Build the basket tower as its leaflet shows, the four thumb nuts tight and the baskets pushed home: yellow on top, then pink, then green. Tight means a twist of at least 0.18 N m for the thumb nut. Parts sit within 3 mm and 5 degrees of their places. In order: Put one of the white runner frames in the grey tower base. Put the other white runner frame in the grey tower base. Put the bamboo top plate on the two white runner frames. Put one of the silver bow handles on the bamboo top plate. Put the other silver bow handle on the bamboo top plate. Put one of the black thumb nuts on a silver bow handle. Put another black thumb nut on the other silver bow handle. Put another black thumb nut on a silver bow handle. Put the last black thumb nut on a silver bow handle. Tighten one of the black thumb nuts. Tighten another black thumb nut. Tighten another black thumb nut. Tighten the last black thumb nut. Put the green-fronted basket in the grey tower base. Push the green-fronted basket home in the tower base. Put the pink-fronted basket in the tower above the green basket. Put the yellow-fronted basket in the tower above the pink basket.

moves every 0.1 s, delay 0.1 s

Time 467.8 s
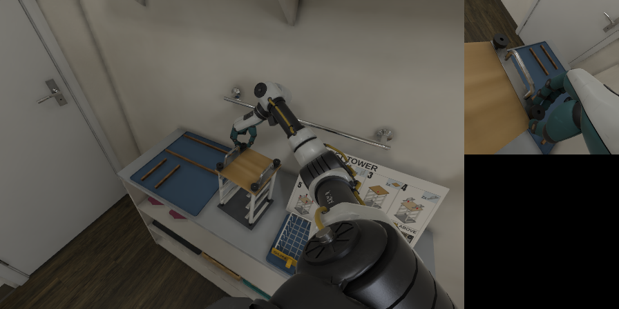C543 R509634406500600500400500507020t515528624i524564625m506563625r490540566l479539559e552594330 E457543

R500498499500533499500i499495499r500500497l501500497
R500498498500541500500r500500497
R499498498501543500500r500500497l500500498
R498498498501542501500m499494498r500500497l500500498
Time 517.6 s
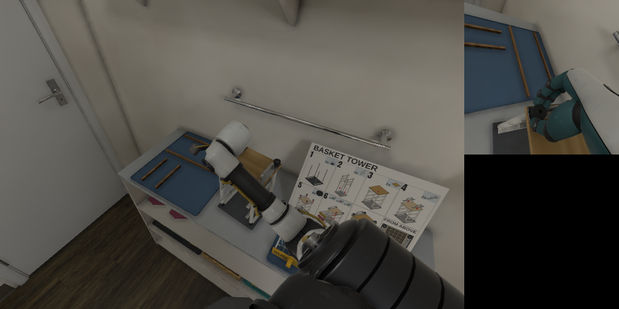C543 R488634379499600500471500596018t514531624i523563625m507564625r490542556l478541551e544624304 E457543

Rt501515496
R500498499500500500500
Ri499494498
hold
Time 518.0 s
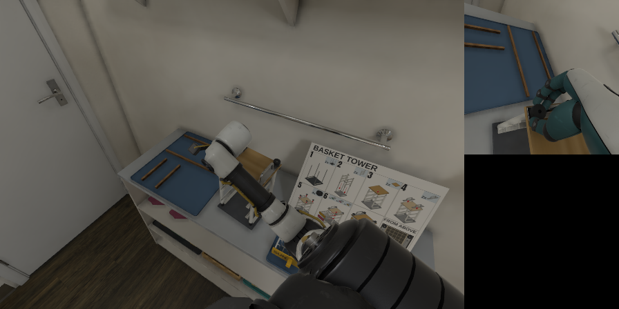C543 R488634379499600500471499596017t515531625i524563625m506564625r489543556l478542551e543625304 E457543

hold
R499498499500500500500
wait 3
R500498499500499499500t500513496i499495499m500494498
R500498500500495498500t500505498i500498499m500498499
R500499500500478498500t500499500i500501500m500501500
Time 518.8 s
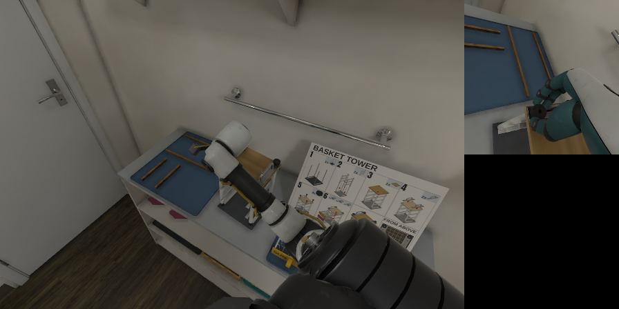C543 R488634379499600500471499596017t515531625i524563625m506564625r489543556l478542551e543625304 E457543

R500499500500460499500t500497500i500503500m500503500
R501498499500450500500t500496500i500505500m500505500
R501498499499449501500
R499498499499450501500m500502500
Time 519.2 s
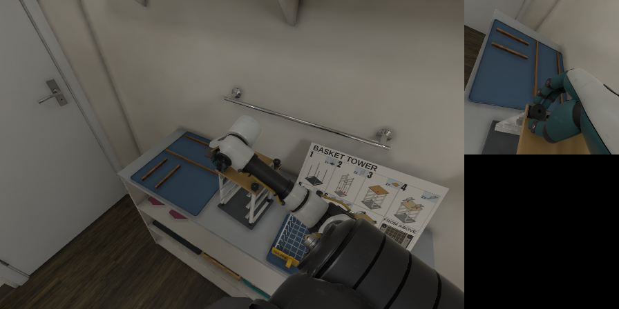C543 R488634379501600501432500573024t516527625i524566625m506567625r489543556l478542551e560613311 E457543

R497498499499451501500
R497498499500451501500t499506500i499502501m500495500r501497510l501497509
R498498499500449501500
R499498499499451501500t500506500m500495500
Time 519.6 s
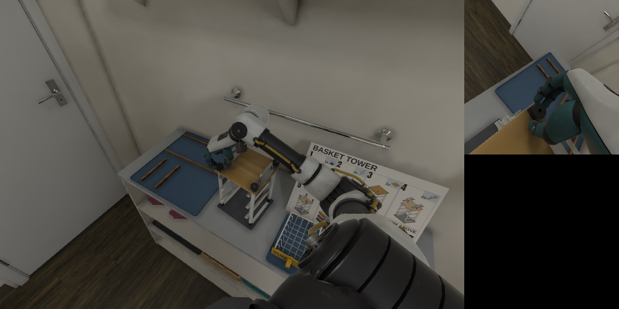C543 R487634379501600500401501512027t515526625i524568625m506568625r490542557l478541553e562603320 E457543

R499497498499466501500t500502499i500497499m500499499
R499498498t501507498i500494499m500497499r500500499l500501499
Rt500513496i500493498m500496498r500500497l501500497
R500498498500503500500t499508498i500497500m500498500
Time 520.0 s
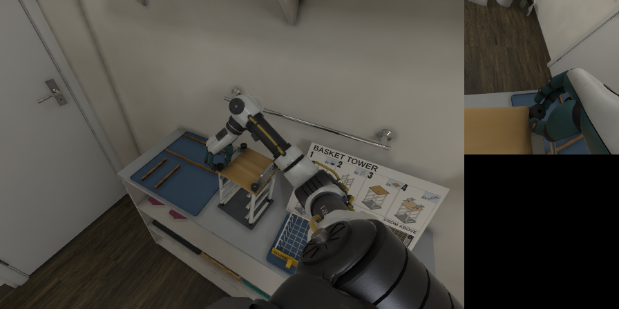C543 R488634379500600500406500465021t516530624i523567625m506564625r490540565l479539560e550604324 E457543

R500498498500519500500t499506498i500499500m500498499r500500497l501500497
R499498498500538499500t500508498m500497499r500500497
R499498498500548500500t501509497i499498499m500496498l500500497
R499498498501549500500i499497499r499500497l500500498
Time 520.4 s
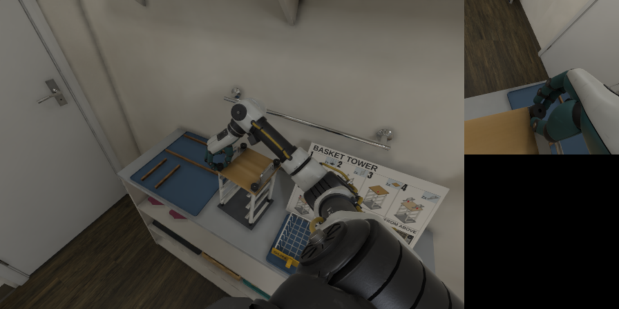C543 R488634379501600500400501490019t514531624i524566625m506564625r491540561l479539556e557604322 E457543

R499498498501549500500t502511497i499496499m500496498l500500498
R498498498501550500500t503511497i499494499m500495498r500501497l500501498
R498497499501551501500t503512497r500501498
R498497500501552500500m500494498l500501498
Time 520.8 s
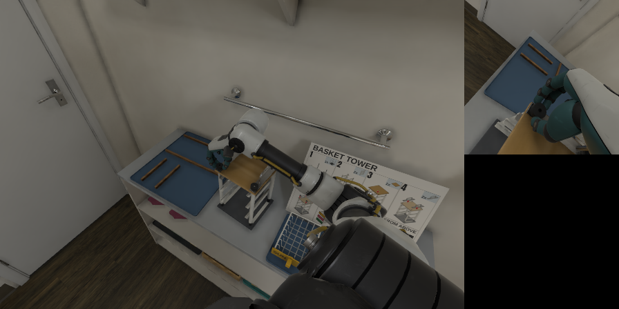C543 R488634379501600500418501557018t514532624i523566625m506564625r490540558l479539553e564608314 E457543

R498497500500550500500t502510498i499495499m500495499
R498498499500534499500t501504499i500499500m500499500l501500500
R498498499500512499500t500500499i500501500m500502500r500500501l500499501
R499498500500484499500t501497500i500504500m500504500
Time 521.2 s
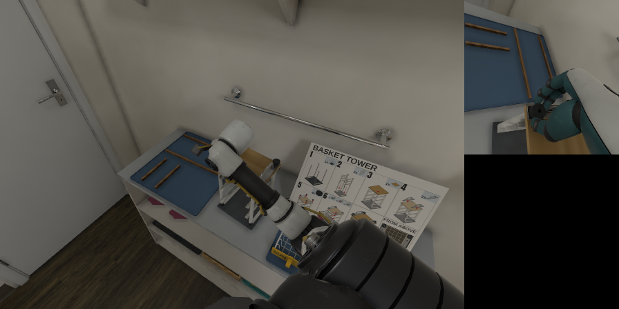C543 R488634379499600500468500595018t513531624i523565625m506563625r490541557l479540552e545624305 E457543

R500498500500462499500l500500501
R501498499500451499500i500501500
R500499499500449500500
R499499499500450501500
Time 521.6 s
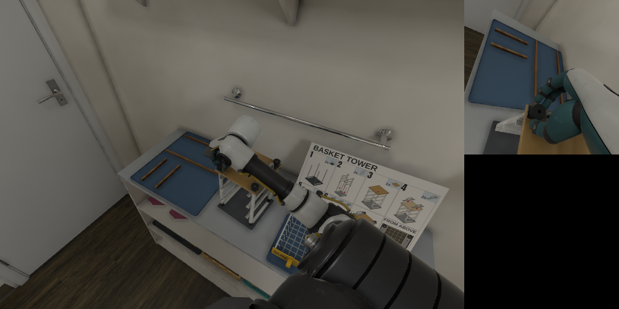C543 R488634379501600500433501574025t514528624i523569625m506567625r490541558l478540553e559614311 E457543

R498498499500450501500t500498500m500501500r500500502l500500502
R498497500500451501500t501504500i500496500m501496500r500499508l500499507
R499498500500450500500
R499498499499450500500i500496500
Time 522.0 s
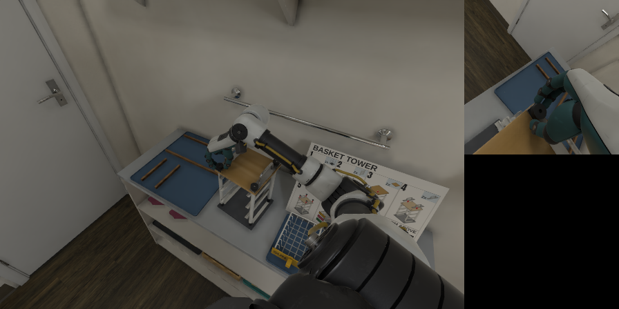C543 R488634379501600500401501514024t514528624i523567625m506567625r490540561l478539555e562603319 E457543

R498498499499465501500t500501500i500499500m499500500
R499498499499484501500t500507498i500497499m499498499r500501499l501501499
R500498498t500514496i500496499m500495498r500500497l501500497
R500498498501502499500t501515495i499494498m500495498
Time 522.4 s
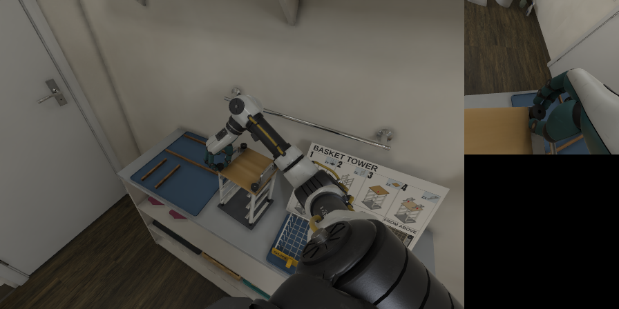C543 R488634379499600500406499465021t516529625i523564625m506564625r490540566l478539560e550604325 E457543

R499498498501517499500t501515496i499493498m500494498r500500497l501500497
R499498498500537500500t501514496i499492498r500500497l501500497
R500498498500548500500t501512497i499494499m500495499r500500497
R500498498500549500500t501510498i499495499m500497499r500500497l500500498
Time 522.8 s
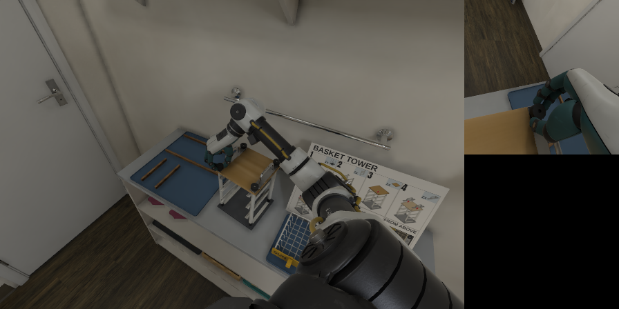C543 R488634379501600500401501489018t515530624i524564625m506563625r490540562l479539556e557604322 E457543

R499498498501548500500t502512497i499494498m500495498r500500497l500500498
R498499499501550500500t503513497m500494498l500500498
R498499499501551500500t503514496i499493498r500501498l500501498
R499498500501552500500m500494497
